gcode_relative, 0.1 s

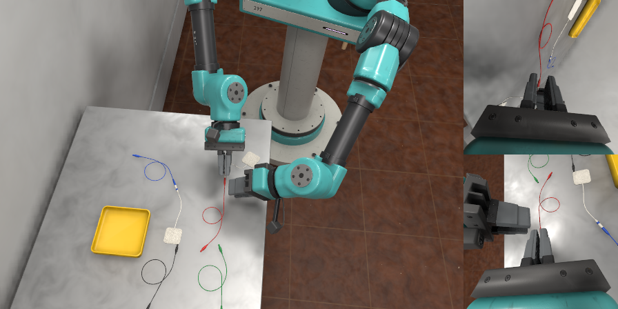R 852 29 67, 69 29 -66, 35 -94 -4, 3. L 883 75 56, 20 -82 -53, 37 -44 82, 16. Camera 1313 258 940, -49 -22 -84, -41 91 0

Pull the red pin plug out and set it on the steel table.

T1 G91 G1 X0.0 Y0.2 Z0.0 A0.0 B0.0 C0.0 S0.0
T2 G91 G1 X0.1 Y-6.6 Z-4.0 A-0.7 B0.7 C0.0 S10.3
